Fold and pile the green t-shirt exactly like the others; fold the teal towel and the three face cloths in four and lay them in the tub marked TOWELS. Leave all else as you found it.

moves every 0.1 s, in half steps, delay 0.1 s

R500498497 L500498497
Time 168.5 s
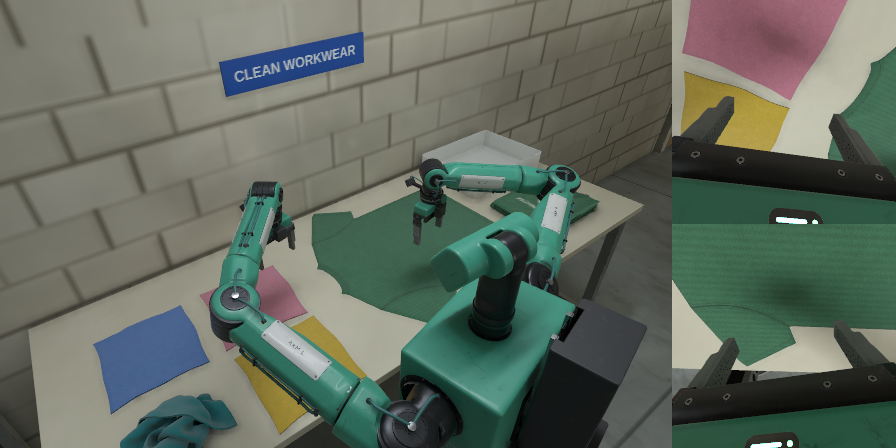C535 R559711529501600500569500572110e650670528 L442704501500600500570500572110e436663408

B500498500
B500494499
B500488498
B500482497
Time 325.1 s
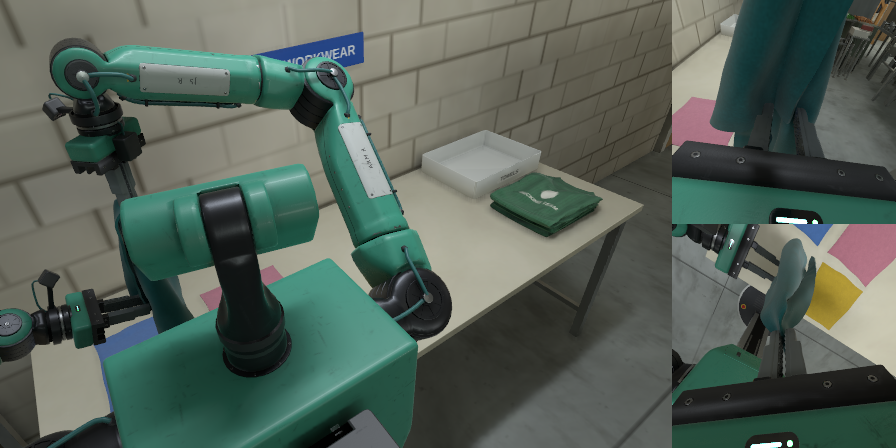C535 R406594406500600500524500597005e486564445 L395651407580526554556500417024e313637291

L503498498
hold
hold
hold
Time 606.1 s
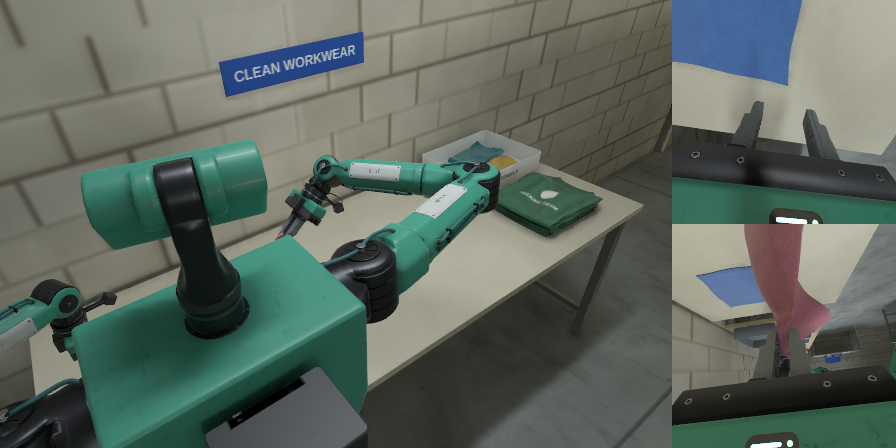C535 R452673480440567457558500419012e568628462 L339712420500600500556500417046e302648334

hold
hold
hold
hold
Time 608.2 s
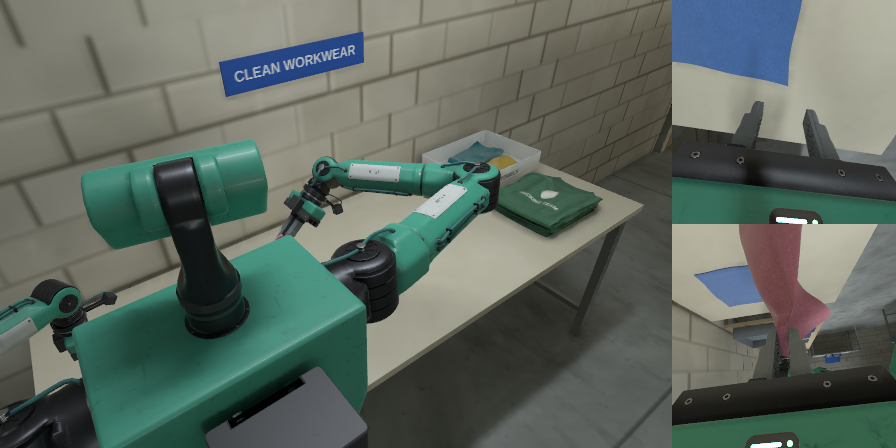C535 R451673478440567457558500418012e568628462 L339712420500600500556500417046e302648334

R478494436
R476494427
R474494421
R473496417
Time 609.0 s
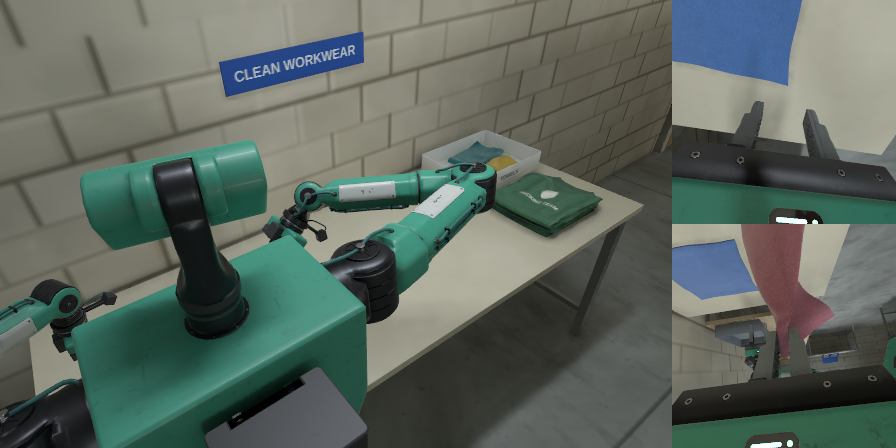C535 R441673446440567456558500419012e566629463 L339712420500600500556500417046e302648334

R485500428
R488502439499498498500e479498519
R491504449499498498500
R496516475
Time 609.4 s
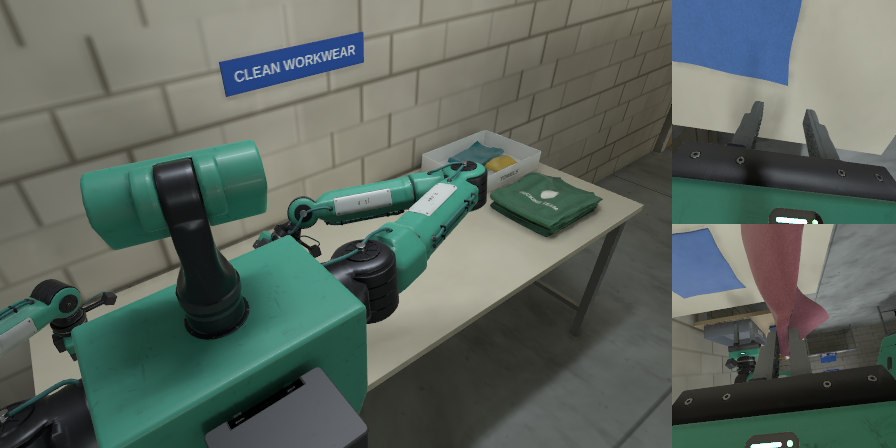C535 R438673432441567455559498419012e563630466 L339712419500600500556500417046e302648334

R500530500
R502532522499498498500
R500528533498498497500
R501526540498498497500
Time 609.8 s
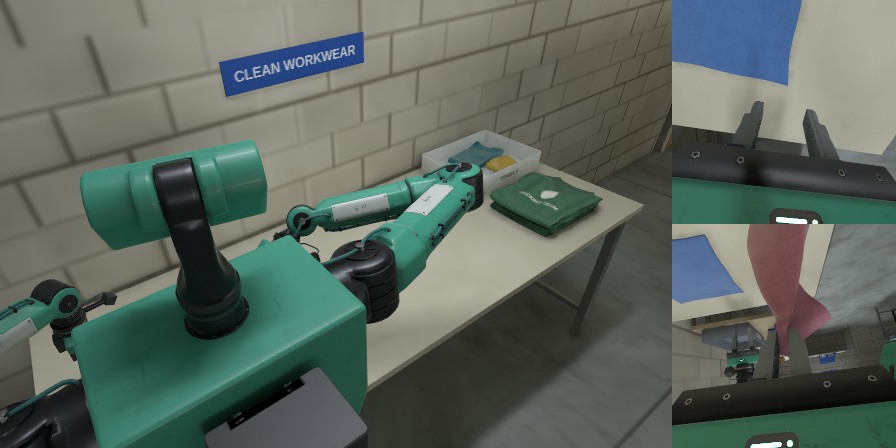C535 R437679433442567454560496420012e561631468 L339712419500600500556500417046e302648334

R502528544498498494500
R501530547498498494500
R501530550498498494500
R500534553498498494500
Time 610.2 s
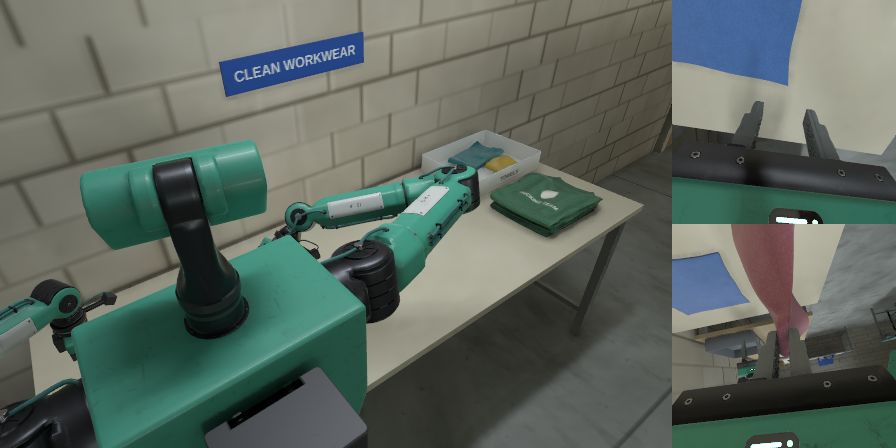C535 R437686444445568451561492421012e559633469 L339712419500600500556500417046e302648334

R502536554498498494500
R501536557498498494500e474506515
R501538557497496492500
R501540560497496492500
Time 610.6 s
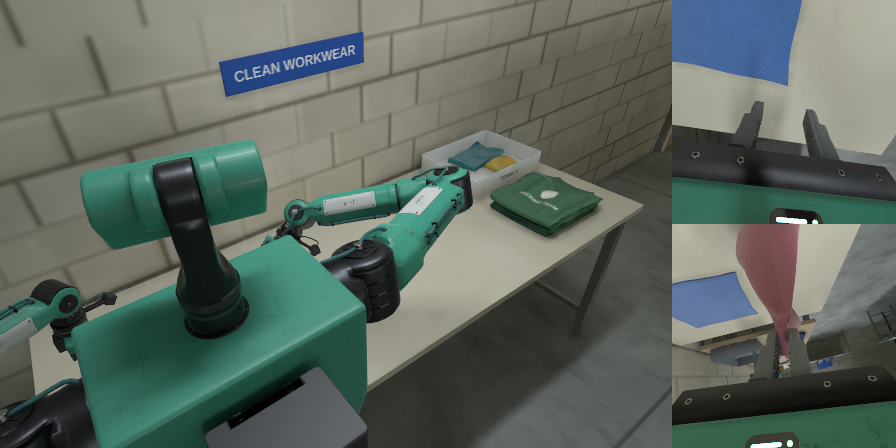C535 R437694456449569448562487422012e556635471 L339712420500600500556500417046e302648334

R501542560497498492500
R502544562497498492500
R501544563498496491500
R501544563498496491500
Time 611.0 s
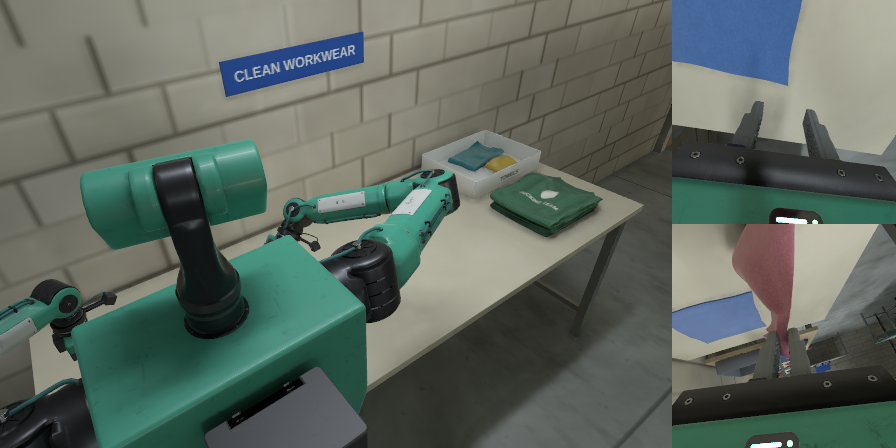C535 R438703470455570445563481424012e549638474 L339712420500600500556500417046e302648334

R501546560498496491500
R501546560499496493500
R501546560499498493500
R501548560498498491500
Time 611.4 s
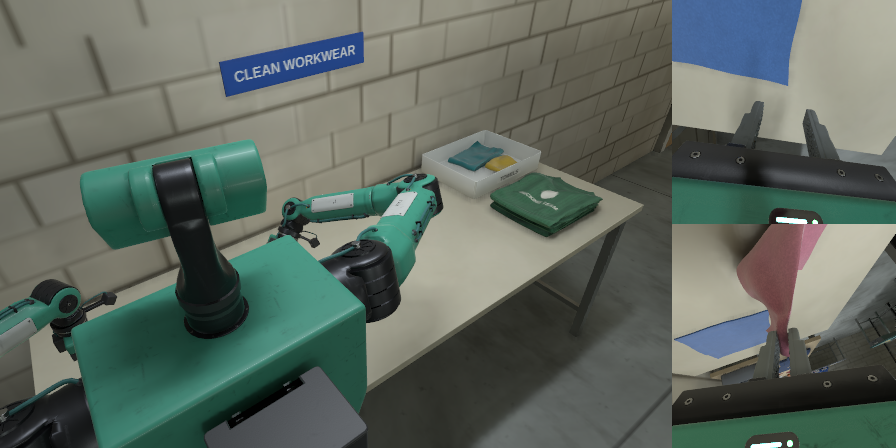C535 R438713484461572442564476427011e540643478 L339712420500600500556500417046e302648334

R501548557500496490500e438518518
R500548553500496490500e438516515
R499546551500498490500
R501546550500498490500
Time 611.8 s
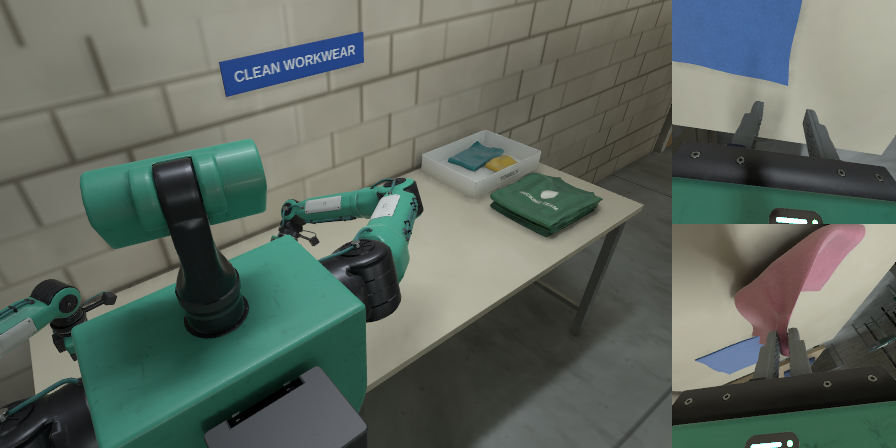C535 R438724497467573440564470429011e529647481 L339712420500600500556500417046e302648334

R503546546501496492504
R502546542499496493500
R501544540499498493504
R500544536501498492500
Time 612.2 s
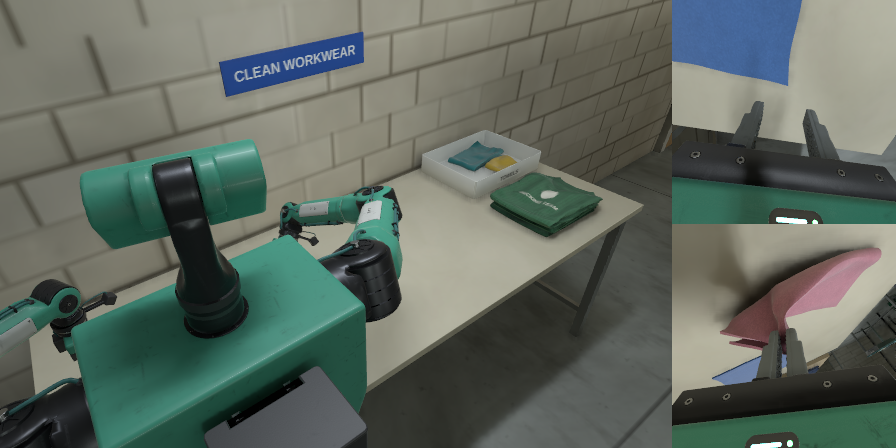C535 R438734507473574439563466431006e516653482 L339712420500600500556500417046e302648334

R502544532501498492500
R502540526501498492500
R502538522501496492500
R502536516501496492500
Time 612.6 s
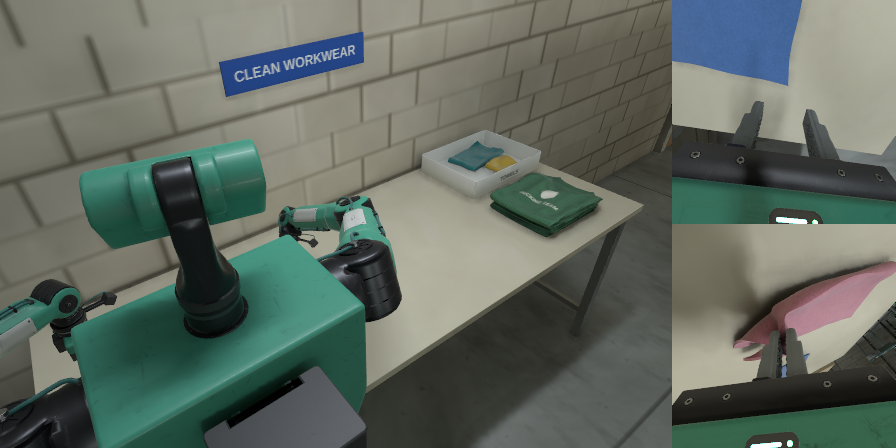C535 R438743515478576438563462432006e502659481 L339712420500600500556500417046e302648334

R501532512501498494500
R502518506
hold
hold
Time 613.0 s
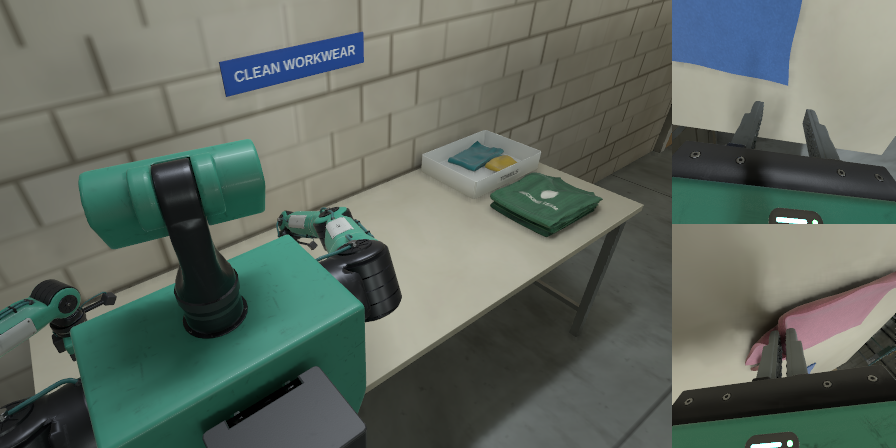C535 R438748518481576438562461432006e489664478 L339712419500600500556500417046e302648334

hold
hold
R501498494
R501498494500500500520
hold
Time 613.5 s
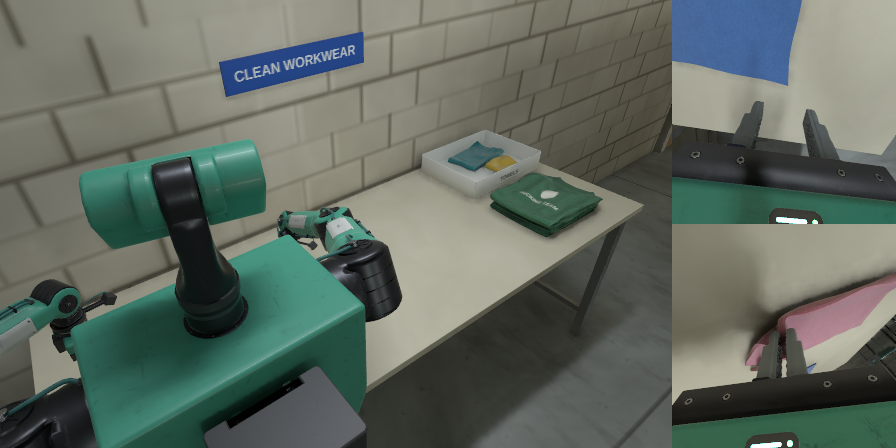C535 R438748518481577438562461432006e489664478 L339712419500600500556500417046e302648334

hold
hold
hold
R502494496
R502488499
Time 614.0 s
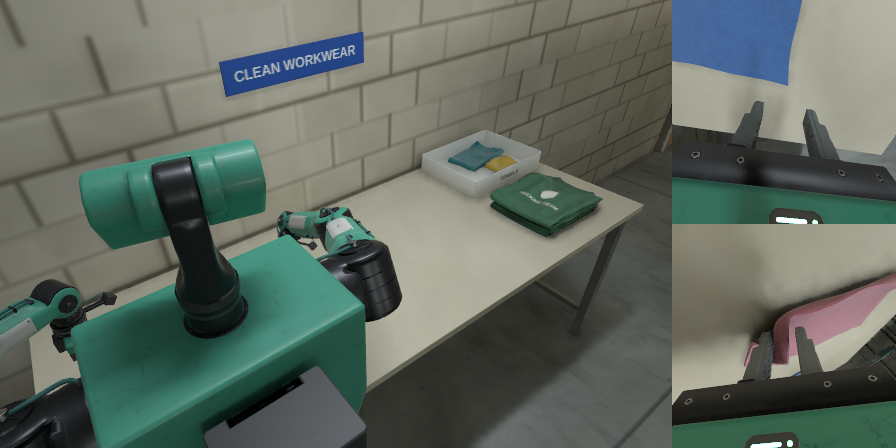C535 R438749518481576438562461432026e489665478 L339712419500600500556500417046e302648334

R504480505
R507472509
R509464515
R507468515
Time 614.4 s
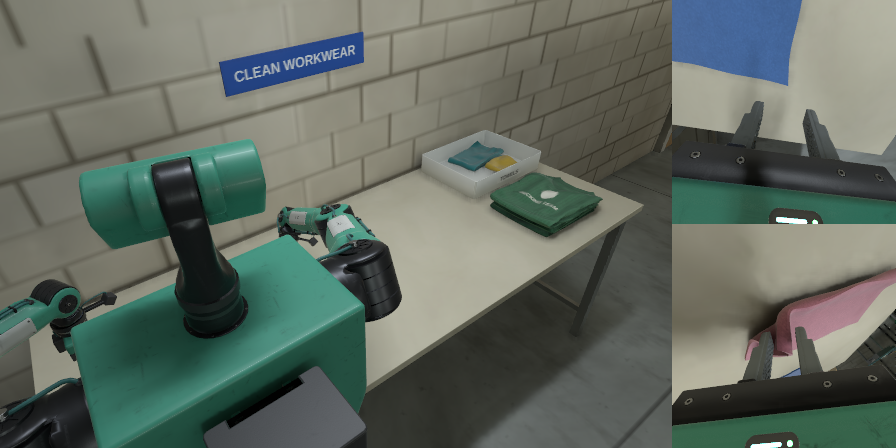C535 R439745520481576438562461432026e489663479 L339712419500600500556500417046e302648334

R504482505
R502494496
hold
hold
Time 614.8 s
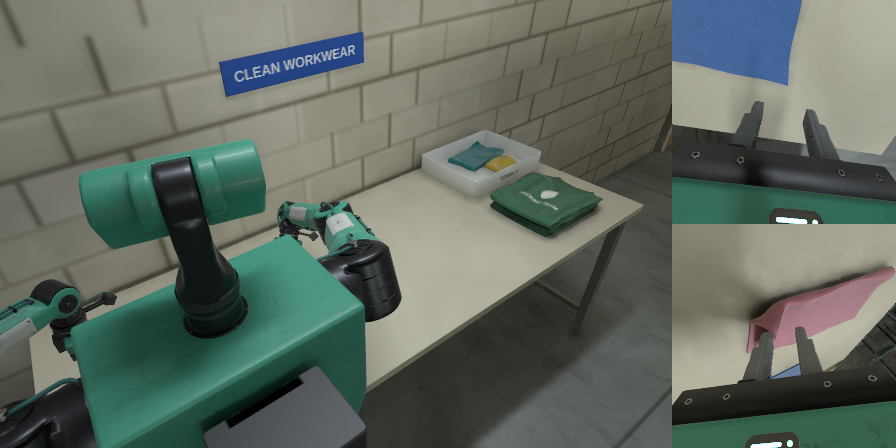C535 R439742522481576438562461432026e489661480 L339712419500600500556500417046e302648334

hold
hold
R502496493
hold
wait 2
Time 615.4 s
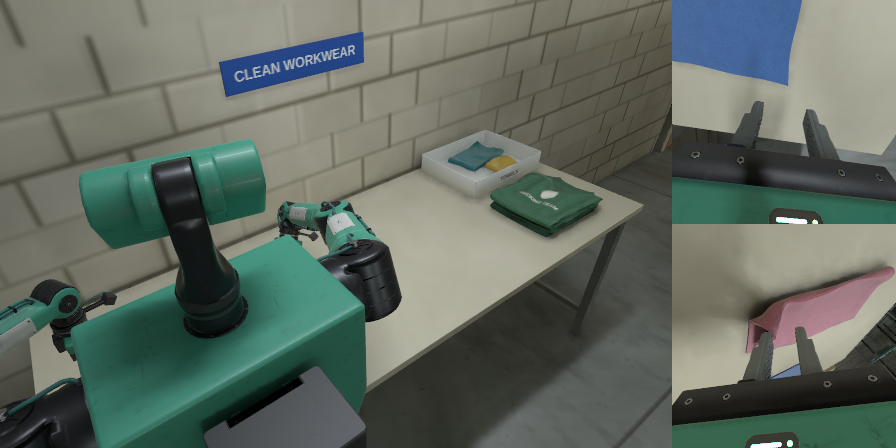C535 R439742522481576438562461432026e489661480 L339712419500600500556500417046e302648334

R504470502502500499500
R505446506503500498500
R503440498510500497500
R498452478518500497500
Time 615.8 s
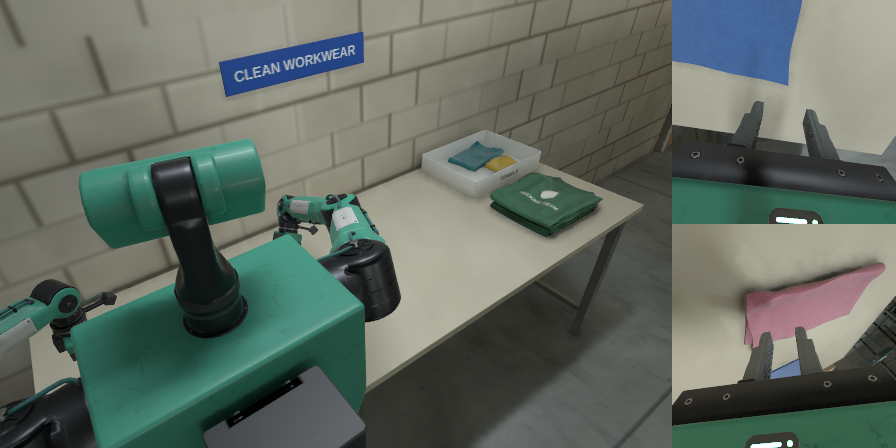C535 R440735523482578440562461432026e493657482 L339712420500600500556500417046e302648334

R497460464525500496500e582442515
R496470452529500495500
R494474446531502494500
R491478443532502493500
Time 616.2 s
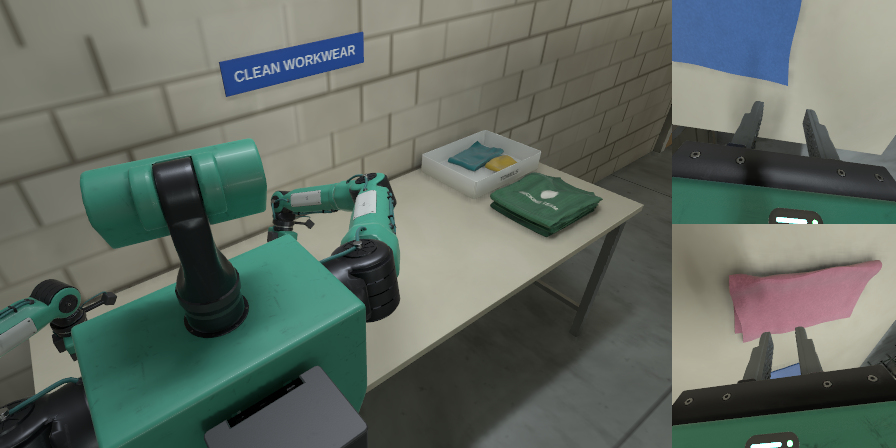C535 R439728514486589456560472425026e512645485 L339712419500600500556500417046e302648334

R488480439532500493500
R488482436531500494500
R487486434528500494500
R484488434525500490500
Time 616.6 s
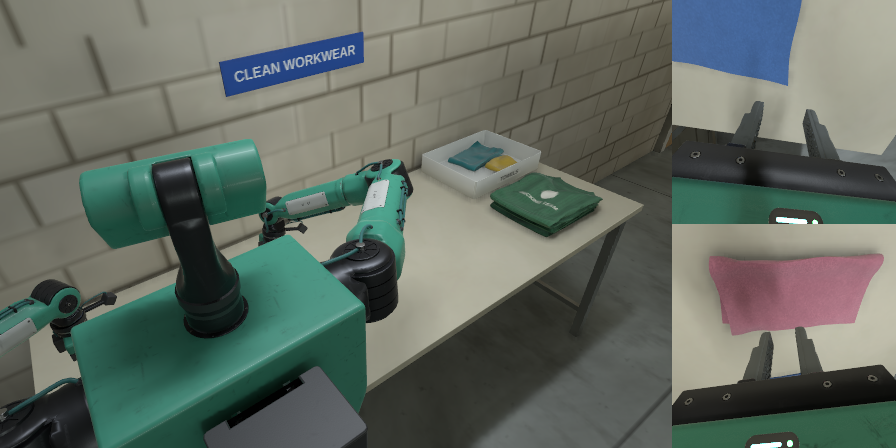C535 R437725501491597478559488420026e522636485 L339712419500600500556500417046e302648334

R482492438523500490500
R482492441521500491500
R484494447517500492500
R488494456514500495500
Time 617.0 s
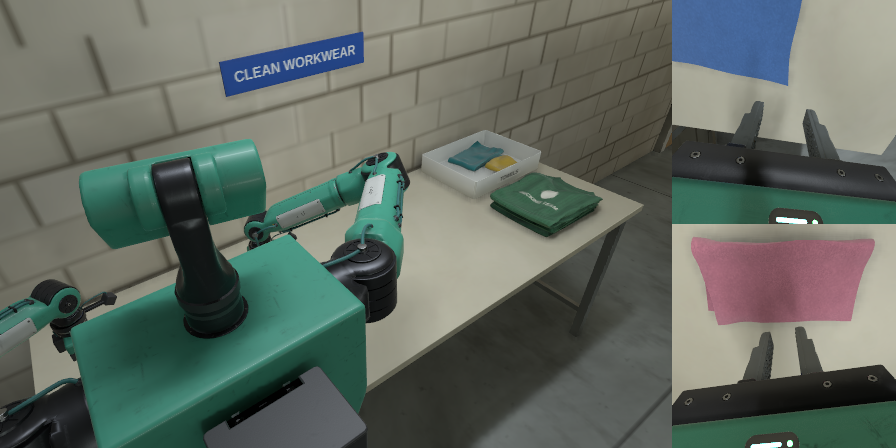C535 R433723487498600496558498419026e519631486 L339712419500600500556500417046e302648334

R495498471508500497500
R499498488
Re491494502
hold
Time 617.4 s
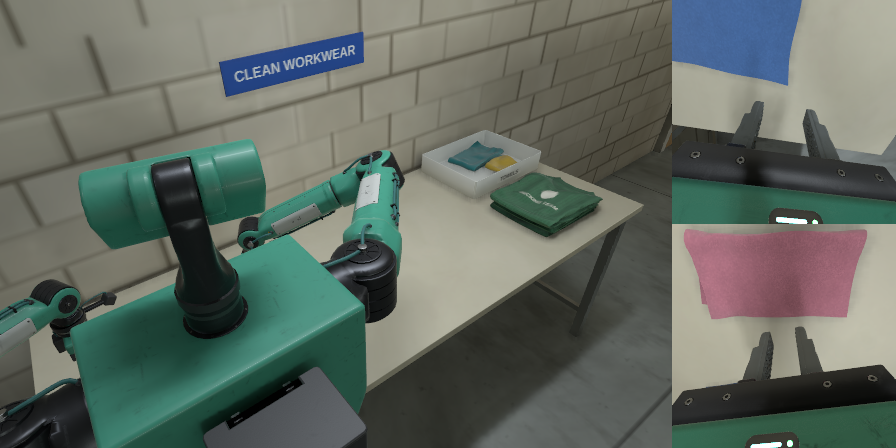C535 R432723484499600500558500419026e517630486 L339712419500600500556500417046e302648334

hold
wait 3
R503500500
hold
R500500500
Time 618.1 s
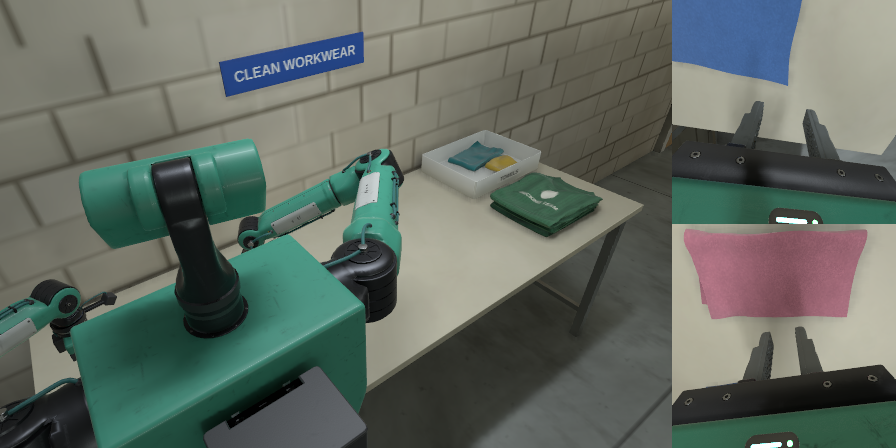C535 R432723484499600500558500419026e516630486 L339712419500600500556500417046e302648334

R499498498502500499500
R500498497
R492498496500500500520 L498502501
R473500491 L496510511
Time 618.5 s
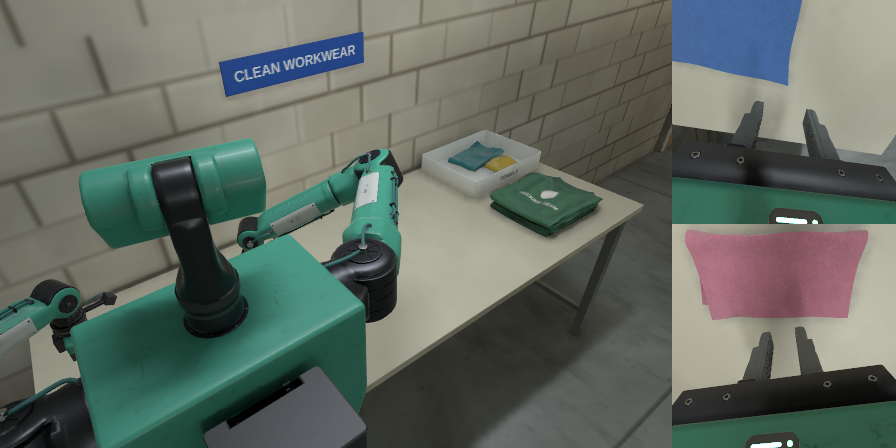C535 R432723484500600500558500419026e516630486 L339712419500600500556500417046e302648334

R452502487 L492518519
R439504484 L488524524
R430504481 L485528527500498500500
R423504479 L485530529
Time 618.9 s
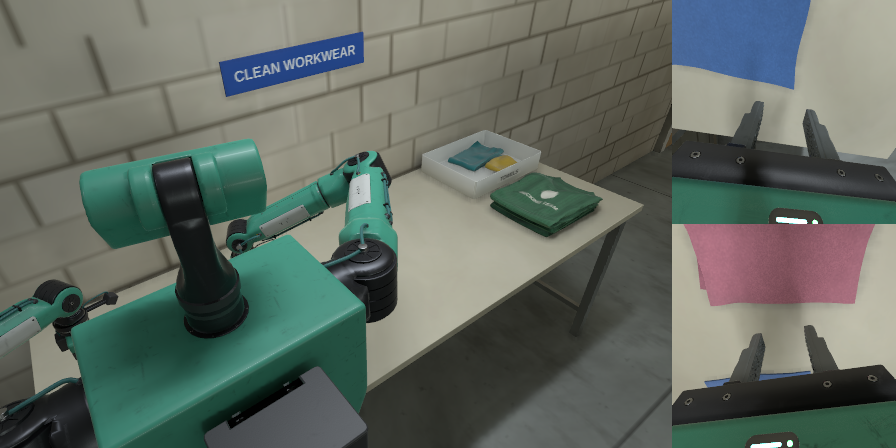C535 R423724482500600500558500419046e507631487 L337716423501600500556499417046e303649337

R420504478 L485532529
R414504478 L485534532501500502500
R410506476e406512487 L483536533501498502500
R409512477498500501500 L484538535
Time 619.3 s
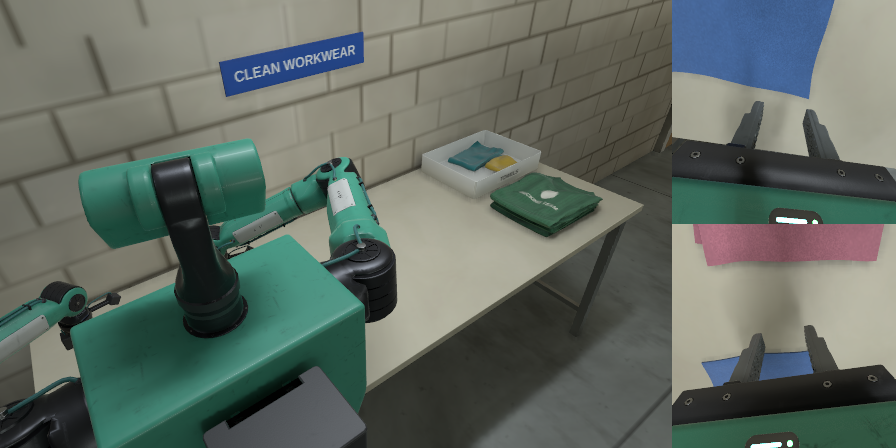C535 R405725479500600500558500419046e490634486 L333723430500600500557499418046e306653342

R410516479 L486540534
R413522479 L489542531
R420530481 L494542528
R428540485 L496542524e519516531
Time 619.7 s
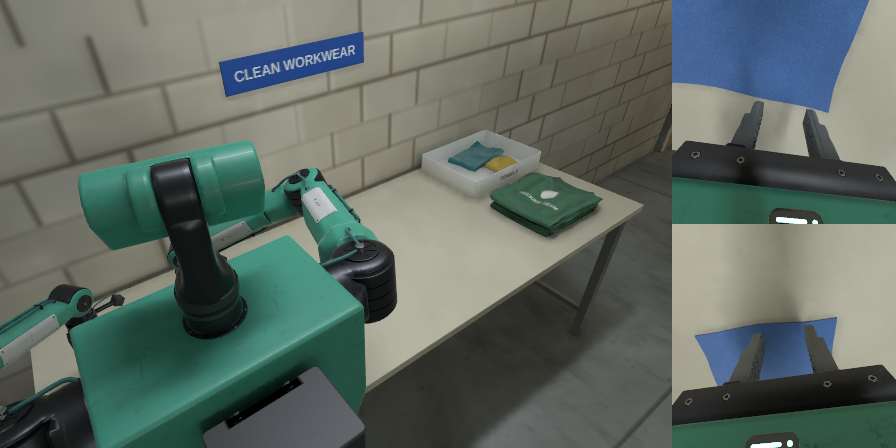C535 R385729475500600500558499419046e471639481 L330732438500600499558499418046e309657349

R441548490 L498542520
R452554494 L499538518
R462552497 L501536514
R469546496 L501530512
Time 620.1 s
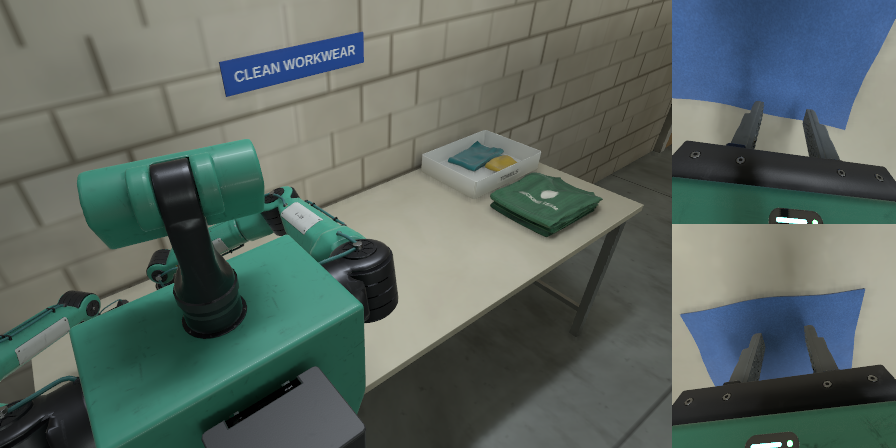C535 R371740473500600500558499419046e456647474 L329742443500600500558499418046e313661354

R480534498 L501522507
R492516499
hold
L504496499
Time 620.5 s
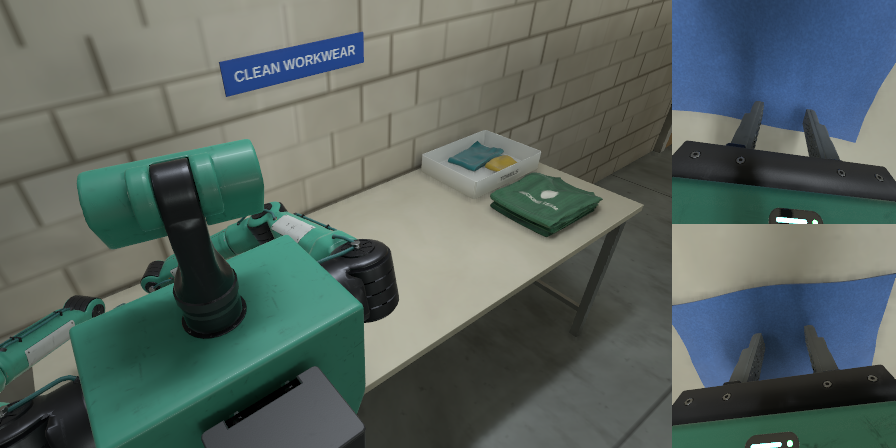C535 R366747472500600500558500419046e450653468 L329747445500600500558500418046e315664356

hold
hold
hold
R503496500
R504496502
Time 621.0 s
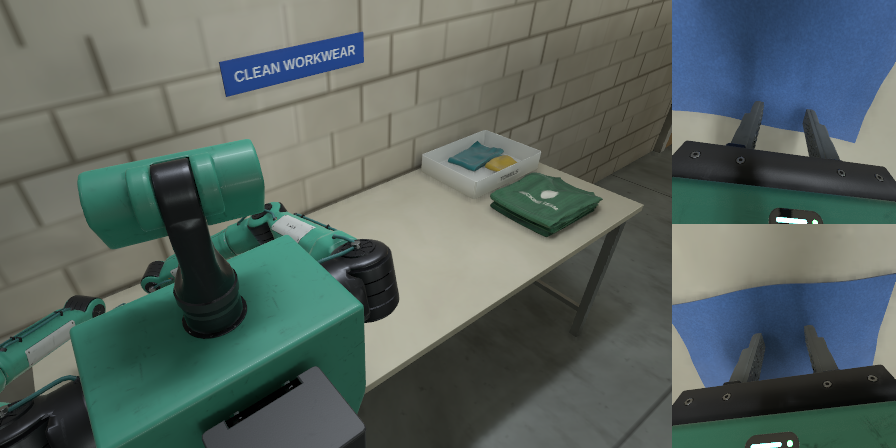C535 R366747473500600500558500419046e450653469 L329747445500600500558500418046e315664356

hold
hold
R502498499
L501498502
R502506503500504500500 L497506510
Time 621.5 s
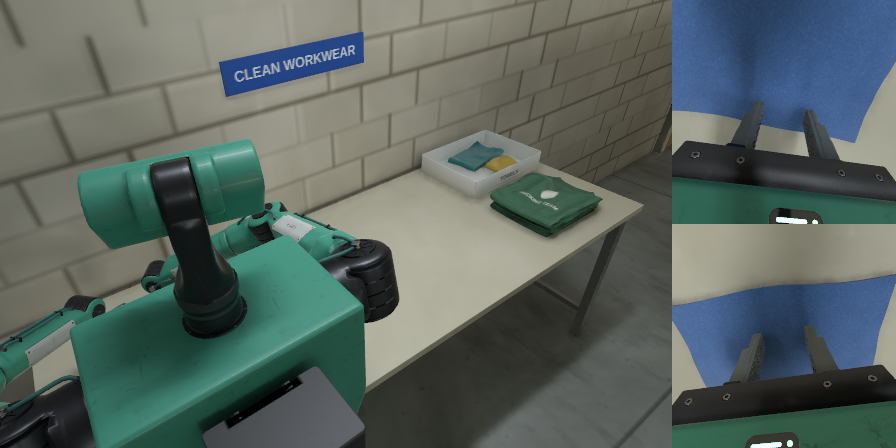C535 R366747473500600500558500419046e450653469 L329747445500600500558500418046e315664357

R506516511500506500500 L498516520500504500500
R505522514500506500500 L497522522500506500500
R503522510500504500500 L498522520501506502500
R504520505 L499518511
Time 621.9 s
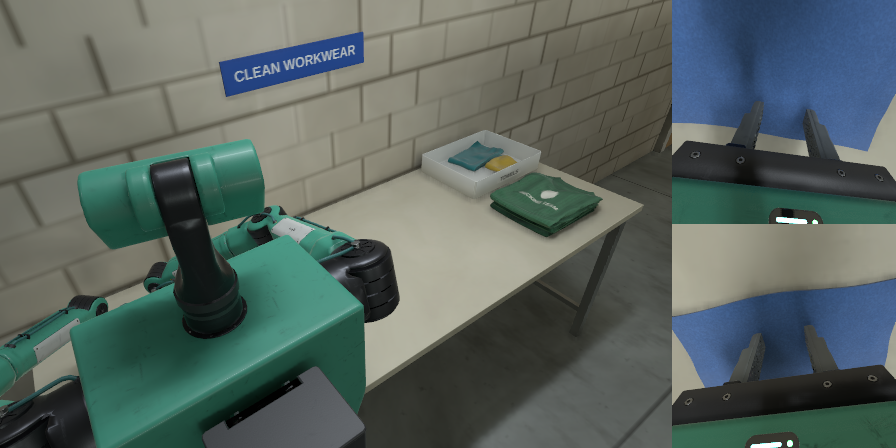C535 R366751475500600500555500417046e450655468 L328751449500600500556500417046e317665360

R504518502500502500500 L501516504
R503514500 L500512500
R502508499 L502510499
R503506498 L502506499
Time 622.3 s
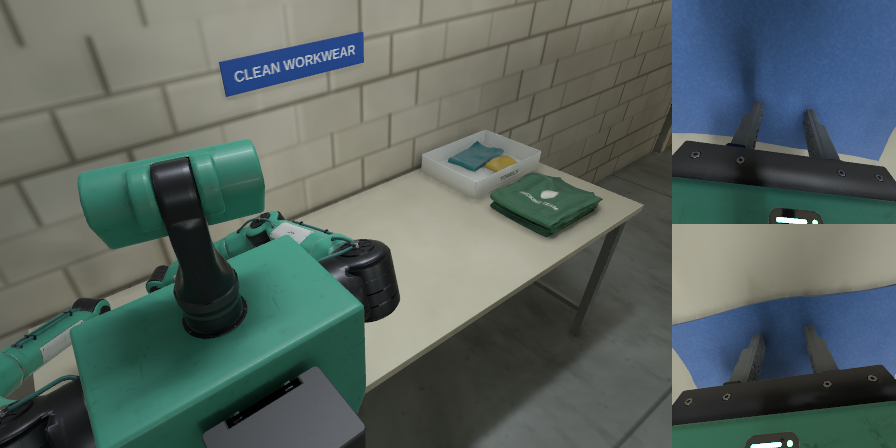C535 R366754476500600500554500416046e449658466 L327754450500600500555500416046e320667362

L502506499
hold
hold
R503506498500500500497 L502506499500500500497
hold
